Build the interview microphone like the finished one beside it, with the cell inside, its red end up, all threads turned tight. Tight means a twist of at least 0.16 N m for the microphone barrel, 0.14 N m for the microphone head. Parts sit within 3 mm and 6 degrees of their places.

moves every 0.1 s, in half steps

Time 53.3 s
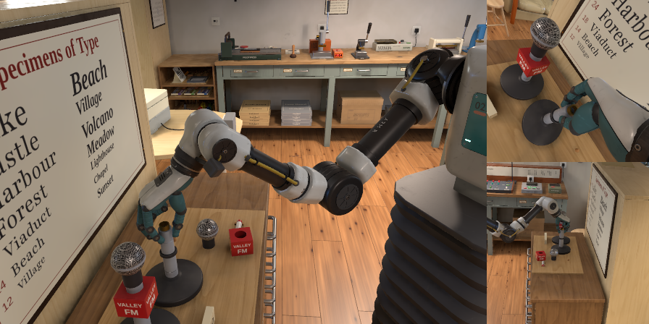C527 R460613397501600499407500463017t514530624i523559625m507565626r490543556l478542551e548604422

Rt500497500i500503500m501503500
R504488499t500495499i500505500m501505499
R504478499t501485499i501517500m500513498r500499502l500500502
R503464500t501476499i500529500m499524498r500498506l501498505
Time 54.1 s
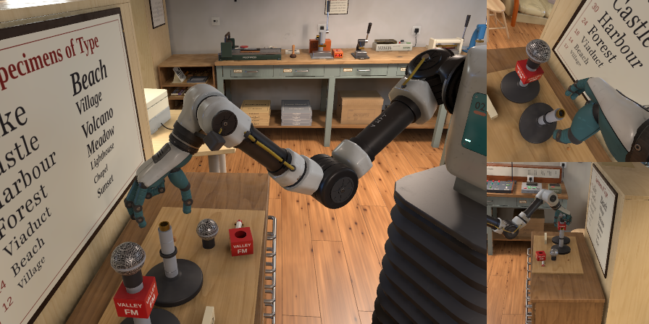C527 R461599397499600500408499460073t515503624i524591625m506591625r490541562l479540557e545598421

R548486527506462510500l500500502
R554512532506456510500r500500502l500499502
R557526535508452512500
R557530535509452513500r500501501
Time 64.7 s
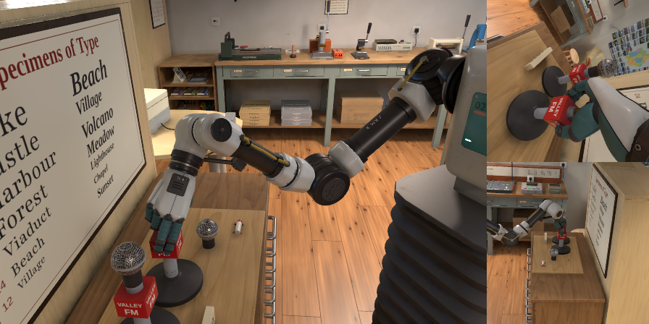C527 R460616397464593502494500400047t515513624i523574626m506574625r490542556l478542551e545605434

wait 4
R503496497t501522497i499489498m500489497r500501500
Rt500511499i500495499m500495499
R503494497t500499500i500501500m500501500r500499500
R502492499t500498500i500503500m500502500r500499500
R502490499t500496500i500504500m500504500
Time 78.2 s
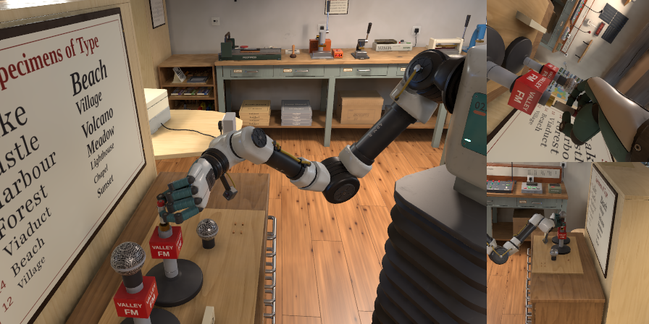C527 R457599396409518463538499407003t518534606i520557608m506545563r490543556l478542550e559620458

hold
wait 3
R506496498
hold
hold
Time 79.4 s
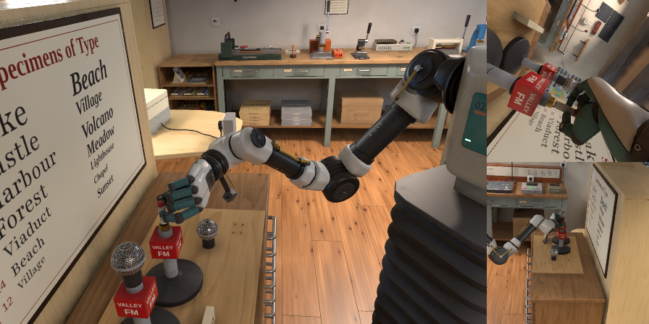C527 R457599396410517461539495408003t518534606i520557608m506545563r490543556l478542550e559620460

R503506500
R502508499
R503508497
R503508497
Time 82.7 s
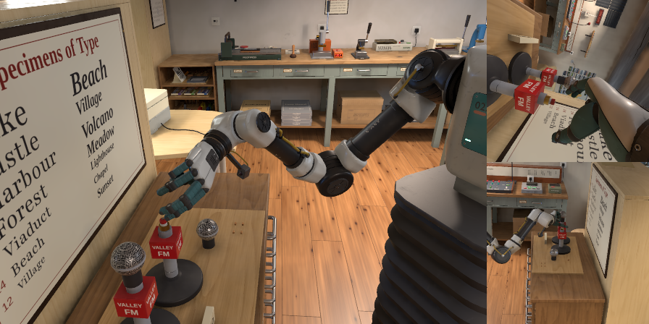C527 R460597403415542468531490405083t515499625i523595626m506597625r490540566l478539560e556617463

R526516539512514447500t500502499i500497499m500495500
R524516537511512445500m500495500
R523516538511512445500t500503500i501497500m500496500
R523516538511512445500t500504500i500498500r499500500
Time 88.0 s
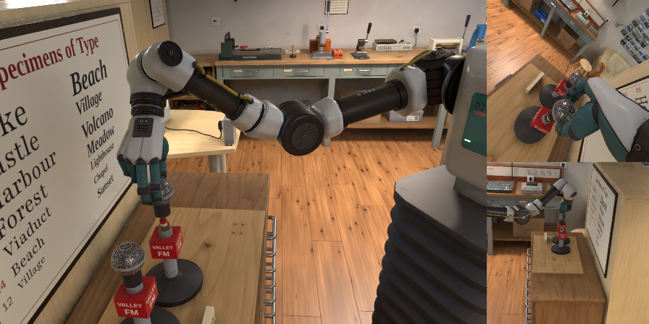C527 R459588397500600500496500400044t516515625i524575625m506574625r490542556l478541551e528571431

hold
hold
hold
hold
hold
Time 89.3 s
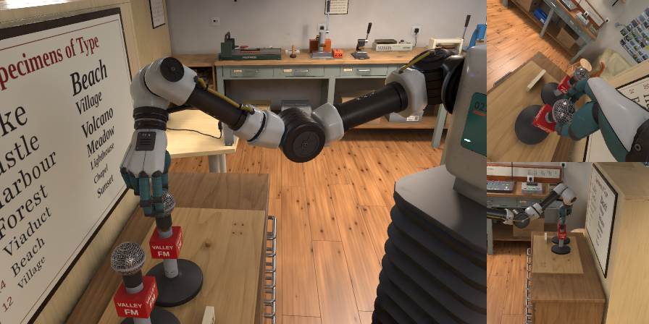C527 R459595397500600499496499400044t516515625i524575625m506574625r490542556l478541551e529577432

R503506500501522502500
R503502500501538502500
R504502499500550500500
R503504500500566500500
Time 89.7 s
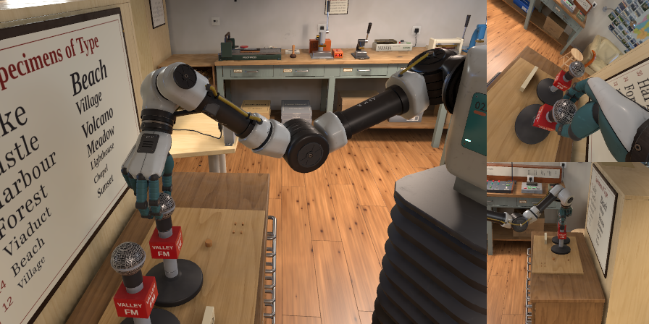C527 R459596397499600499474499403044t515515625i524575625m506574625r490542556l478541551e532584432

R503504500500580500500
R503502500500588500500
R504502499500588500500
R503502500500590500500
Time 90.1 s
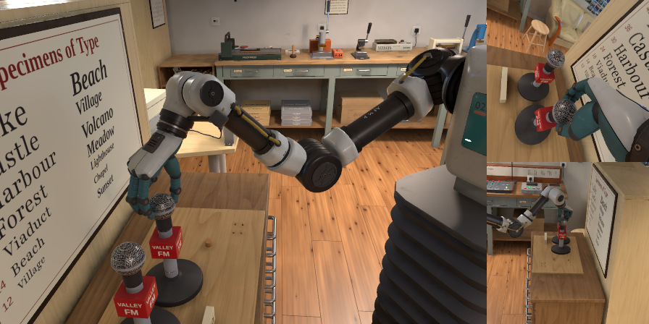C527 R459596398499600499432499426044t515515625i524575625m506574625r490542556l478541551e539594427

R504502502500590500500
R506502500502590499500
R506502500502590499500
R506500500502588499500
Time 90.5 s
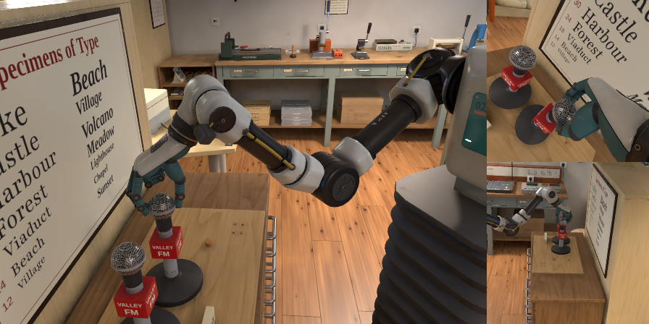C527 R459596398499600500403499477044t515516625i524575625m506574625r490542556l478541551e545595416

R506500500502588499500
R504500499502588499500
R506500498502582499500
R506500498501562502500
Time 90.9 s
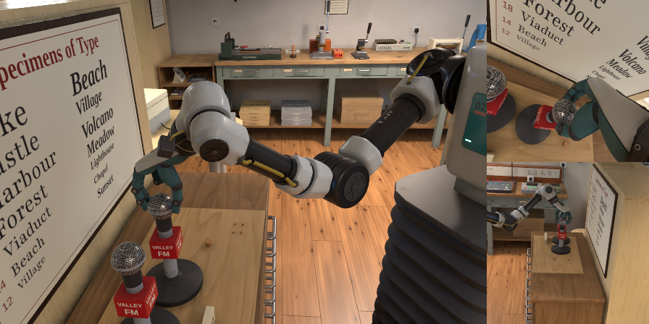C527 R459596398500600500406500534044t515515625i524575625m506574625r490542556l478541551e546590409

R504500499501534502500
R504500499
hold
hold
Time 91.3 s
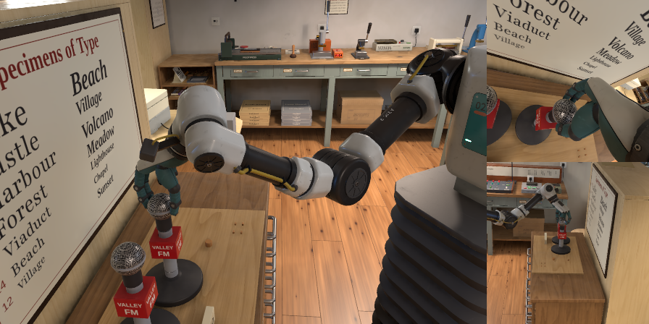C527 R459596398499600501416499553044t515515625i524575625m507574625r490542556l478541551e546588407

R506500498502530499500
R506500498502558499500t502514498i499493499m500493498r500501500
R506500498502576499500t500505500i500497500m500497500
R506500498502568499500t500499500i500501500m500501500r500499500
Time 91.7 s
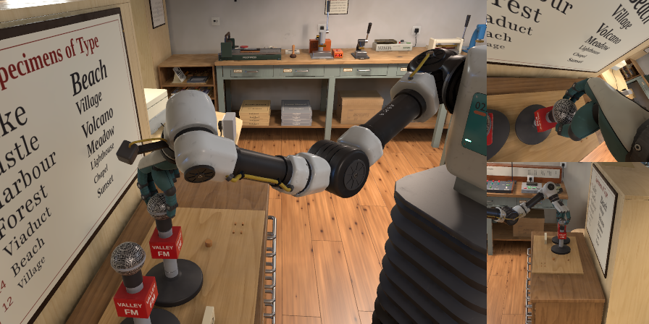C527 R459596398500600501435499576045t515515625i524575626m507575626r490543556l478541551e544581405

R506500498502520499500t500497500i500503500m500503500r500499500
R504500499500462500500t500495500i500505500m500505500
R503498500499416498500t500490500i499511500m500512500r500499504l500500503
R503496500499394498500t500494500i499509500m500510500l500499503
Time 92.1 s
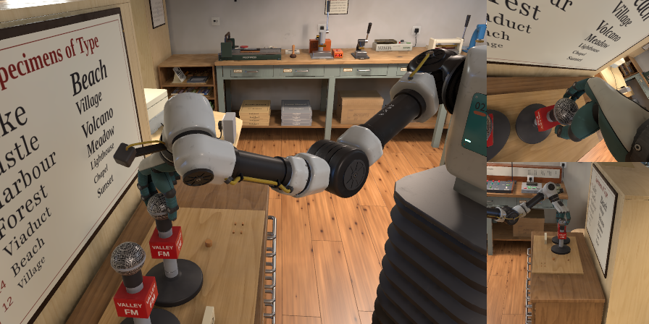C527 R459597398500600501427500568056t515510625i524581626m507581626r490541557l478541551e545585406

R500494500499382498500i499505500m500506500r500499507l501498506
R500496497499378498500l501499503
R500496497499376498500t500501500r500500504l500500503
R502496496499378498500l500500502
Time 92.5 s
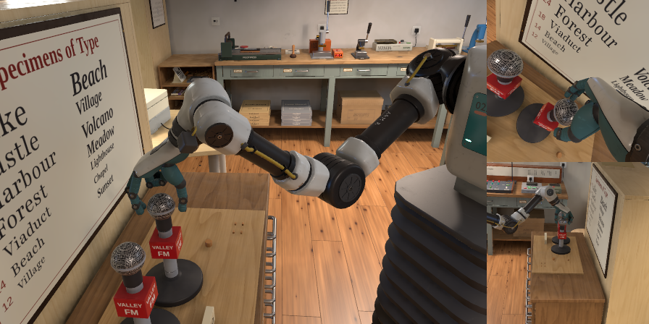C527 R459597398501600501400501505065t515507625i524586626m507587626r490540563l478540556e545594415

R502496496497376500500r500500502
R505496496497376500500t500504500i500496500m500495500r500500502l501499502
R505496496497376500500
R506494498499378498500m500495500
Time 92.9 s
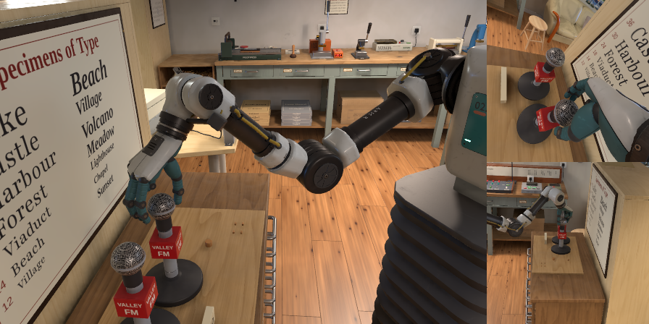C527 R459597397501600501437501422059t515510625i523583626m507583626r490540566l479539559e537591428

R506494498499392498500t500503500i500496500m500494500
R506494498499410498500t500503500i500496500m500494500
R506496498497446500500t500504500i500495500m500494500
R504494499497476500500t500499500i500495500m500494500
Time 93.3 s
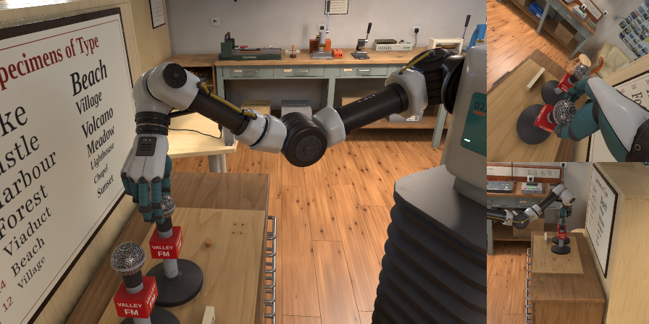C527 R459597397501600501493501400051t515512625i523579626m507577626r490540566l479539559e530578431

Ri500495500m500494500
R504496499i500494500m500494500
Ri500494500m500499500
R503498500503514500500i500494500m500499499
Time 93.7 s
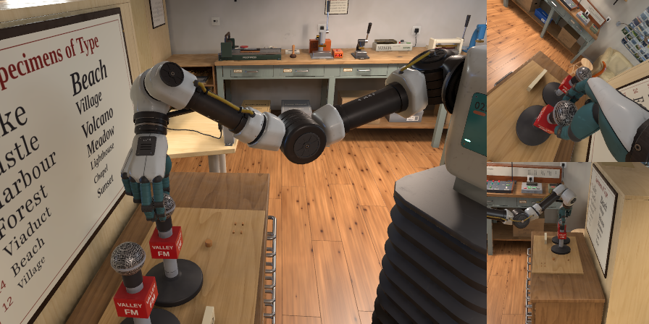C527 R459597397501600500495500400047t515510625i523572626m507572626r490540566l479539559e530577432

R501496502503542500500i500498500m500497499
R501498502501574502500t500507499i500496499m500494498r500500499
R501498502498602501500t501514498i499493498m499491497r500500497l500500498
R501498502498618501500t501519498i499490498m499489497l501500497
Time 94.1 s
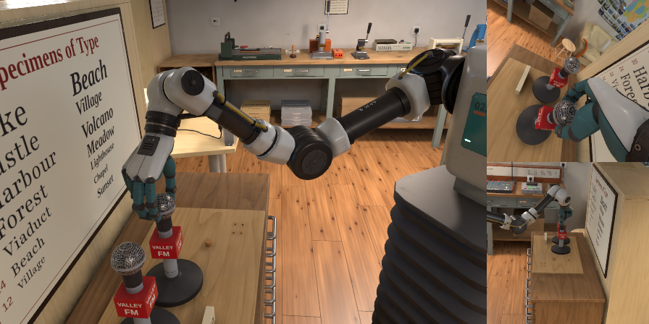C527 R459597397501600500454500411045t515512624i524571626m507572626r490540565l479539559e534588431

R501496502500622500500t501517498i499490498r500500497
R503496503501622502500t501518498i499489498m500488497r500500497l501501497
R504496502501624502500
R504496502503624500500r500500497l500500498
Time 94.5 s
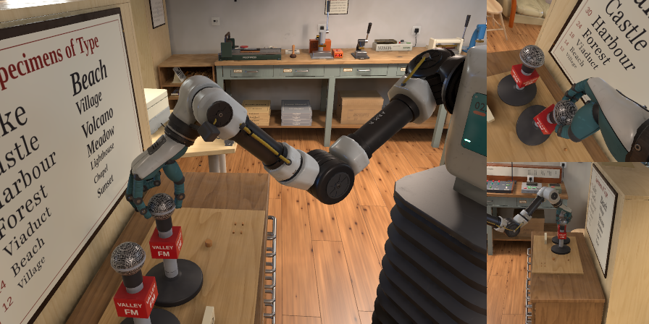C527 R458597397500600499404499473043t515513624i525571626m506572626r490540561l479540555e544596419

R504496502502624499500i498489497r500501497l500500498
R506496500503622500500
R507496502503620500500r500501497l500501498
R507496499503612500500t500511499i499493499m500493498r500500499l500500499
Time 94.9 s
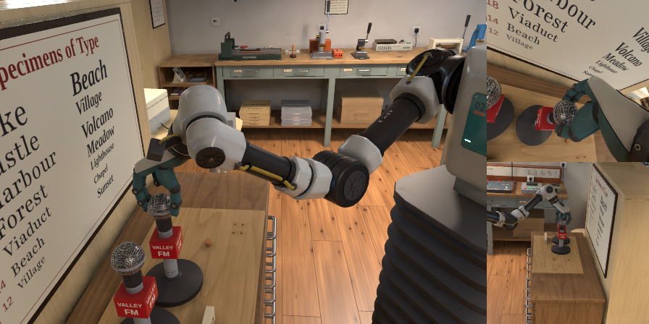C527 R458597398499600500415500553043t515513624i524571626m507571626r490541558l479540553e546589408

R507496499501600502500t500502500i500499500m500499500r500499501l500500501
R507494499500564500500t500498500i500502500m500502500
R506496498500504500500t500496500i500504500m500504500
R503496497502446499500t500493499i500511499m500511499r500500502l500500501
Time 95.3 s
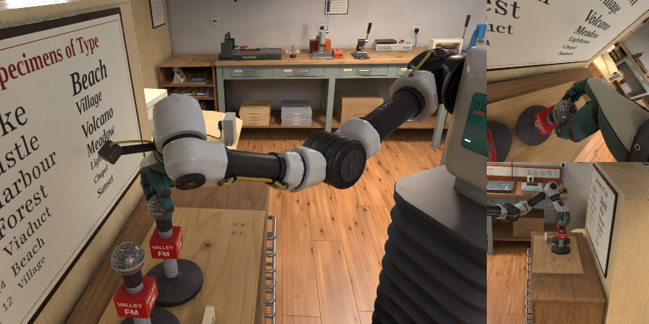C527 R459597398499600500445499583048t515511624i525574626m507574626r490540559l478540554e542579405

R504496499502408499500t500490500i499516499m500516499r500500503l500500502
R503494500502390499500t500496500i499511500m500511499r500500504
R502496499502382499500t500501500m500504499r500500504
R500496497502376499500t500504500i500499500m500499500l500500502
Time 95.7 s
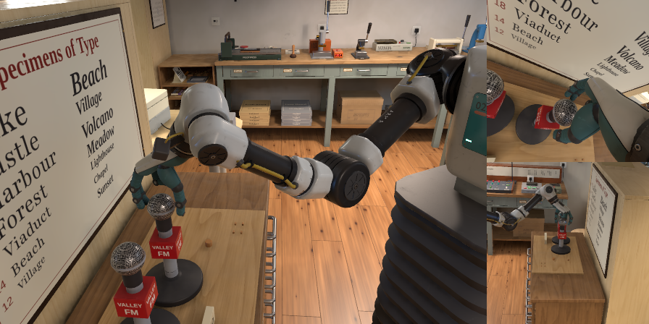C527 R459597398500600500405500530068t515504624i524587626m507588625r490540563l478540556e546592410

R502496496502376499500r500500502
R505494496500376500500r500500502
R505496496499378498500l500500502
R505496496499376498500t500505500i500495500m500495500l501499502
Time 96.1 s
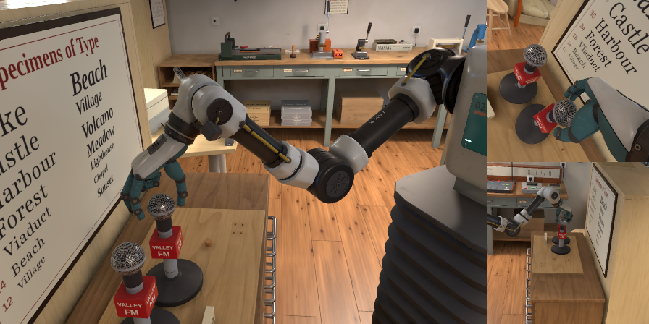C527 R459597397500600501409500459064t515507624i524586625m507586625r490540566l478540557e541595422

R505496496500376497500l501499502
R506496498499380498500t500505500i500495500m500495500
R506494498499396498500t500505500i500495500m500495500
R506494498499418498500i500495500m500495500
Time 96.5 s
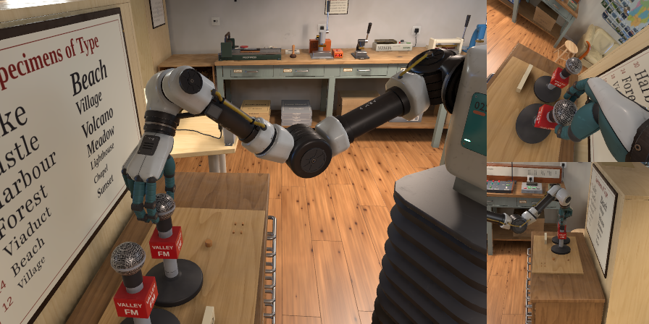C527 R459597397500600501475501403053t515512624i524580625m507581625r490540566l479539559e532583431

R506494498499454498500t500499500i500495500m500495500
Ri500495500m500495500
Ri500495500m500495500
Ri500495500m500495500
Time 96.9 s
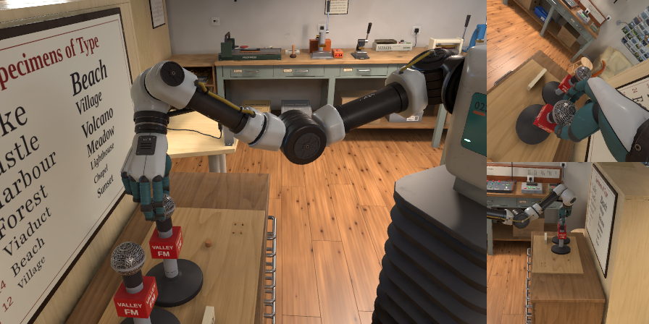C527 R459596397500600500495500400048t515511624i524574625m507574626r490540566l479539559e530577432

Ri500499500m500495500
R503498500500522500500t500506500i500498500m500498499
R501498502500552500500t500514499i499496499m499496498r500500497l500501498
R501498502501584502500t501520497i499492498m499493497l501500497
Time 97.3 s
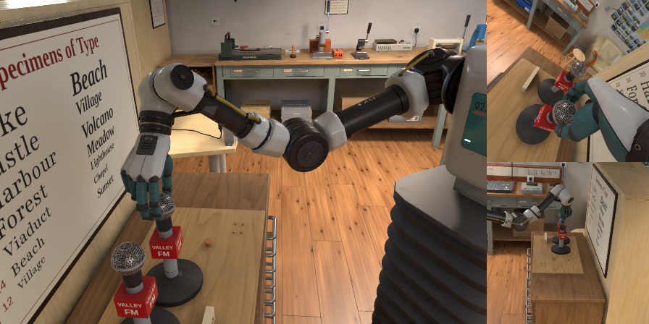C527 R459596397500600500474501404045t515513624i524573625m506573625r490540565l479539558e531582432

R503496500501606502500m499492497r500500497
R503496500500620500500t501518497i499489498m500489497r500500497l501500498
R503496500500622500500t501517498r500500497l500500498
R501496502500624500500l500500498
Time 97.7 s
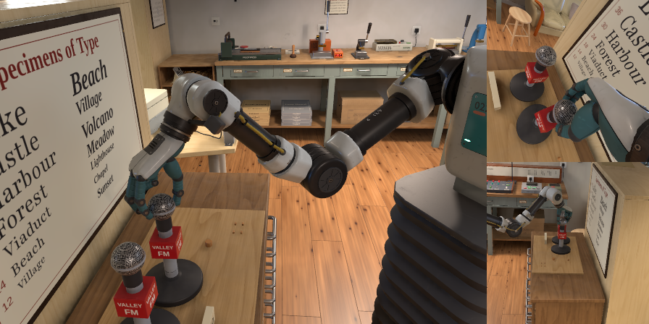C527 R459597397501600500413500451044t515514624i524573625m506573625r490540561l479539555e540594424

R503496500501624502500r500500497l500500498
R504496502503624500500
R506496500503622500500r500501497l500501498
R506496500502620499500
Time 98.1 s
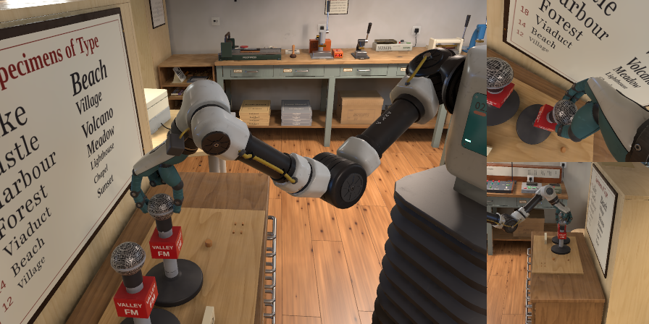C527 R458597398500600499405500531044t515514624i524573625m506573625r491540559l479540553e546593411

R506496500502620499500i498490498m500491497
R506496500503610500500t501508499i499495499m500495499
R507494499503596500500t500499500i500501500m500501500r500499501l500499501
R506494498501546502500t500498500i500503500m500502500
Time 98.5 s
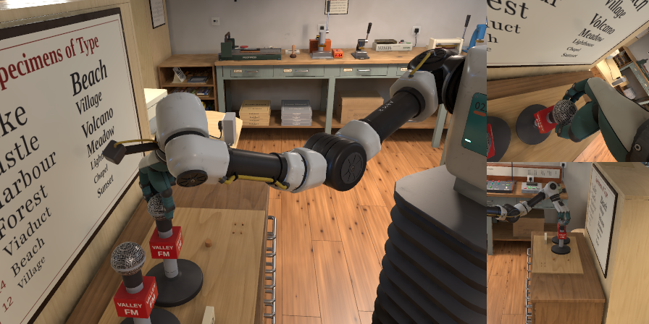C527 R459597398500600500446500584047t515513624i524574625m507574626r491540558l479540553e542579406

R504496499500486500500t500496500i500504500m500504500
R504496499500430500500t500490500i500512500m500512500r500500502l500500502
R503496500500400500500t500493500m500514500r500500502l500500503
R502496499500386500500t500498500i500508500m500509500r499501504l500500503
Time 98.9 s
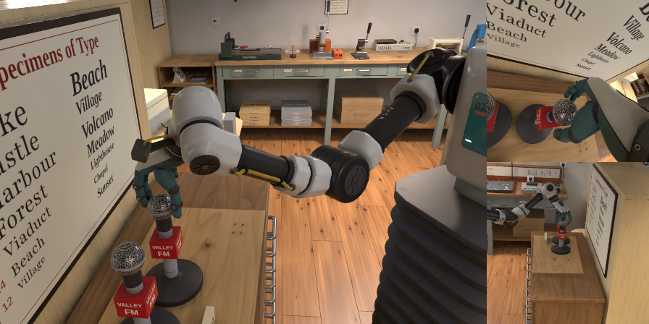C527 R459596398500600500419500559064t515505624i524584626m507585626r491540560l478539555e545587407

R502498499500380500500m500502500r499501504l501500504
R500496497500378500500
R502496496500378500500r500500502
R502496496500378500500r500500502l500500501
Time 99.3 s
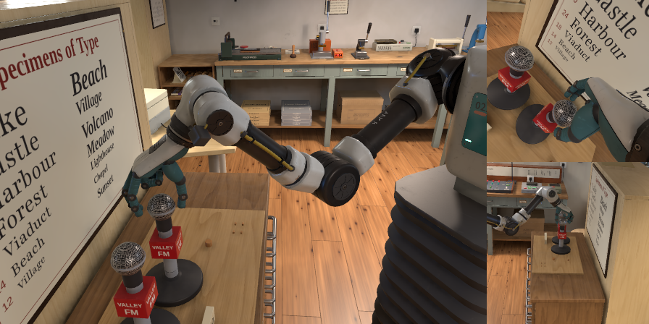C527 R458596398501600501404501472065t515507624i524586625m507587626r490540564l479539559e544595417

R505498496500376500500l500500501
R505496496500378500500t500505500i500495500m500495500
R506496498499376498500r500500501
R506494498499386498500t500505500m500495500
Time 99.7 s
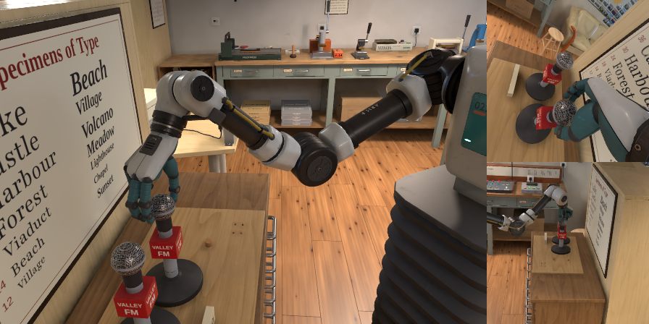C527 R459597397500600501455501411057t515511624i524582625m507583626r490540566l479539560e536589429

R506494498499400498500t500504500i500495500m500495500
R506496498499428498500t500504500i500495500m500494500
R504496499497464500500t500499500i500495500m500494500
Ri500495500m500494500
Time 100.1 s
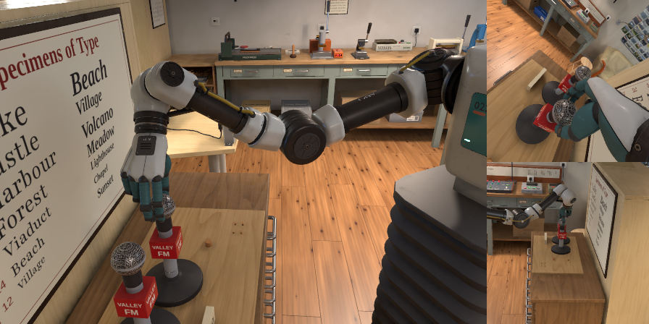C527 R459596397500600500495500400050t515512624i524577626m507576626r490540566l479539560e530577432

Ri500495500m500494500
R504496499i500494500m500494500
R504496499500506500500i500494500m500499499
R503496500503530500500t500506500i499498500m500497499
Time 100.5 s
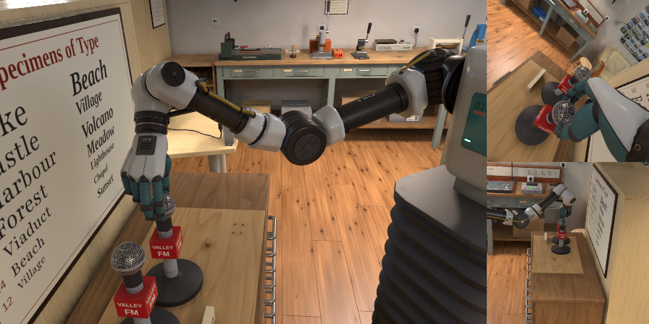C527 R459596397500600500492500400048t515510624i524572626m507573626r490540566l479539560e530578432

R503498503503560500500t501513499i499496499m500495498r500500497l500500498
R503498503501592502500t501519498i498493498m499491497l501500497
R503498503498612501500t501518498i499491498m499490497r500500497
R503496500498620501500t501518498i499489498m499488497r500500497l501501497
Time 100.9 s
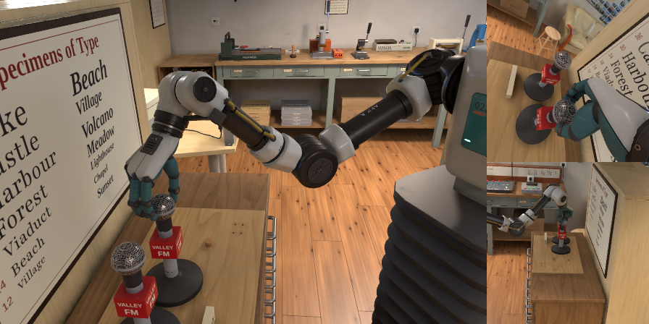C527 R459597397500600500435500424044t515514624i524573626m506573625r490540563l479539557e536591429

R503496500500622500500m500488497r500500497
R504496502501622502500l500500498
R505496503503624500500r500500497l500500498
R507496502503624500500
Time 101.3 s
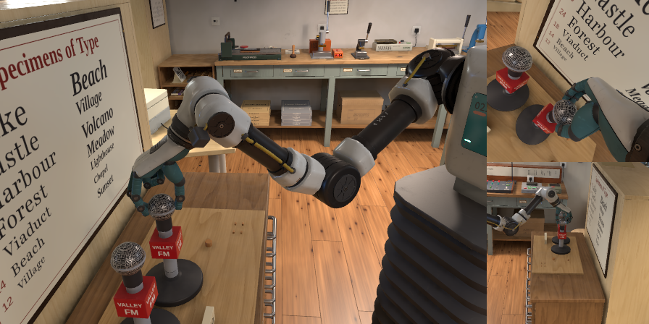C527 R458597398500600500400500496044t515514625i525573626m506573626r490540560l479540554e545595416

R507496502502624499500r500501497l500501498
R506496500501622502500
R507496499503616500500t500514498i498491498m500490497l500500499
R507496499503606500500t500506499i499497499m500497499r500499500
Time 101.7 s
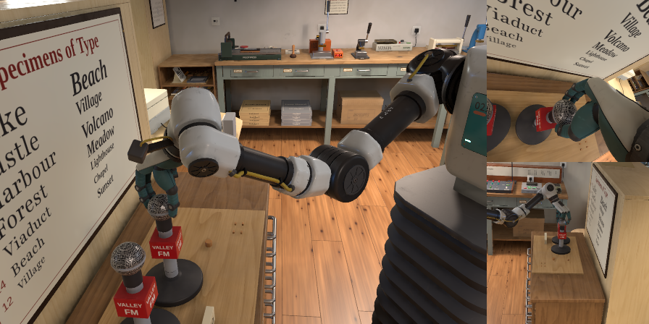C527 R459597398500600500428500569044t515514625i524573626m506573626r490541558l478540552e545586407

R507496499501584502500t500499500i500501500m500501500r500499501l500499501
R507496499500528500500t500497500i500503500m500503500
R504496499500468500500t500495500i500505500m500505500
R503498497500418497500t500490499i500514499m500514499r500500502l501500502
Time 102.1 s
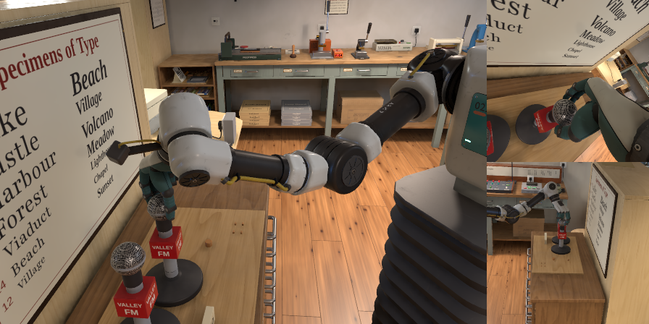C527 R459597398500600501439499579050t515511625i524577626m506576626r490540559l478540553e543580405

R502496499502396499500t500495500i500512499m500512499
R502496499500384500500t500499500i499507500m500507500r500501505l500500502
R500496497500380500500m500501500r500500504l500500502
R500496497500378500500r500500504
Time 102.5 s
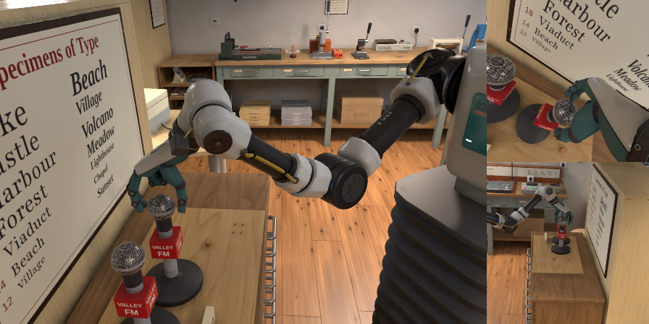C527 R459597398500600501400500507065t515507624i524587625m507587626r490540563l478540556e546593411

R502496496500376500500i500499500l500500502
R505496496500376500500r500500502
R505496496500376497500t500504500i500497500m500496500l500499503
R505496496500378497500t500505500i500495500m500495500
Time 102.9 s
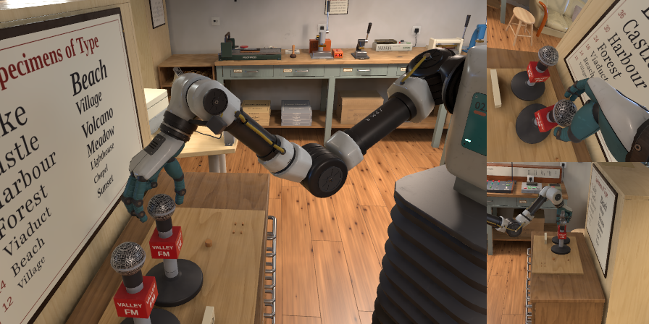C527 R459597397500600502428501431061t515509624i524585625m507585625r490540566l478539559e540594424

R505496496499378498500m500495500l501500502
R506496498499390498500t500504500i500495500m500495500
R506496498499408498500t500504500i500495500m500495500
R506496498499442498500t500499500i500495500m500495500
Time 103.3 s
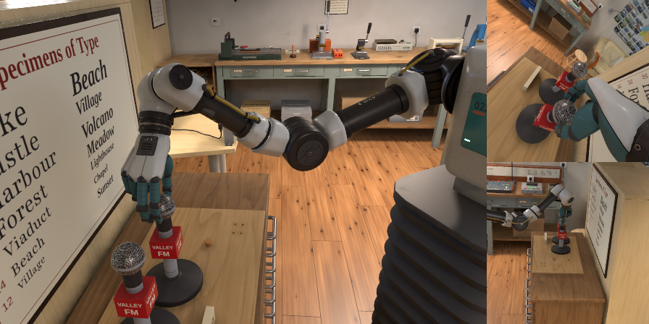C527 R459597397500600501489501401052t516512624i524579625m506579626r490540566l479539560e531581431

R504494499499474498500i500495500m500495500
R504494499i500495500m500495500
Ri500495500m500495500
R504496499500500500500i500495500m500495500
R503498500500510500500t500503500i500499500m500498500
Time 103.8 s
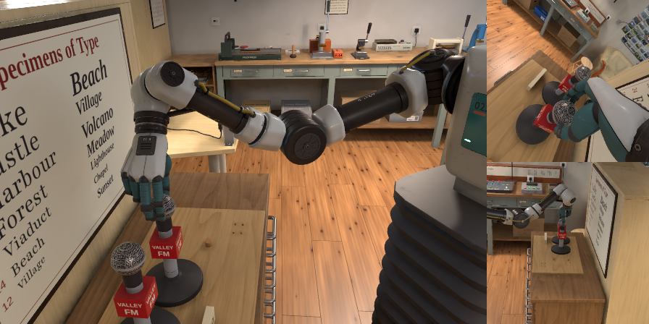C527 R459596397500600501495501400048t515510624i524574626m506574626r490540566l479539560e530577431

R503498500500538500500t500510499i500496499m500496498r500500499l500500498
R503498503500570500500t501517498i499494498m500493497r500500497
R501498502500598500500t501519498i499491498m499492497l500500497
R501496502500614500500t502518498i499490498m499489497r500500497
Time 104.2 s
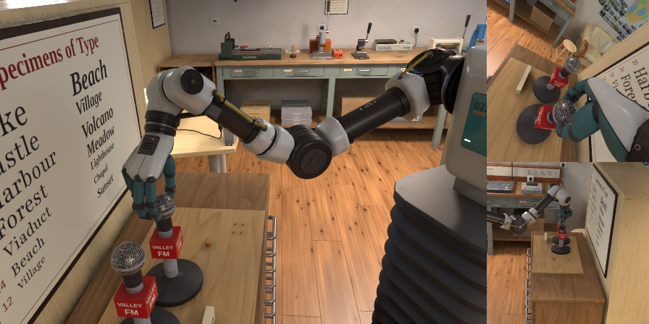C527 R459597397501600500456501410045t515514624i524573625m507573625r490540563l479539558e534588431

R503496500500622500500i499489498r500500497l501500497
R503496500500624500500t501517498
R503496500501624502500r500500497l501501498
R504496502503622500500r500500497l500500498
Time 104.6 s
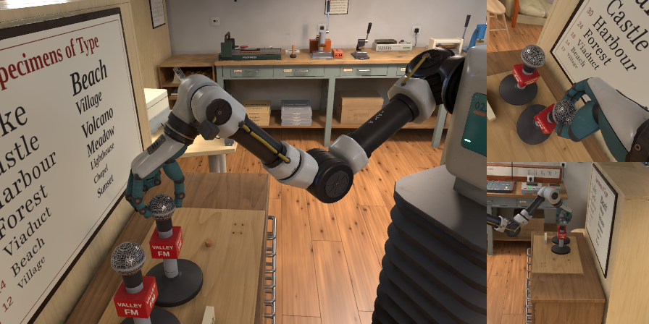C527 R458597398501600499404501472044t515514624i524573625m506573625r491540560l479540555e543595419

R504496502502624499500
R506496500502624499500r499501498l500500498
R506496500503622500500
R506496500503616500500t501511499i499494499m500494499r500500499
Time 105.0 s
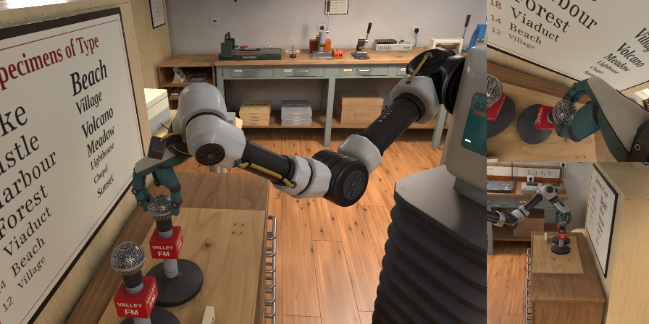C527 R458597398500600499414501551044t515514624i524573625m506573625r490540558l479540553e545588408

R507496499502602499500t500502500i500499500m500499500r501499501l500500501
R507496499500566500500t500498500i500502500m500502500
R504496499500504500500t500496500i500504500m500504500r500500501
R504496499500444500500t500493500i500510500m500510500r500500501l500500501
